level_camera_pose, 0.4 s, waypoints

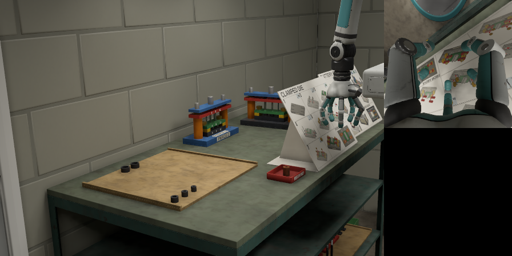R 524 409 1721, 1 100 0, -82 0 57, 90, tips 0 -53 147, 50 -16 147, 31 43 147, -31 43 147, -50 -16 147. Base. Camera 544, -1 23 97, 100 4 0
R631602680501600500418500557090t500500500i500500500m500500500r500500500l500500500 B500500500

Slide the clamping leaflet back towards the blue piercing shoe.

R630602681501600500418500557090
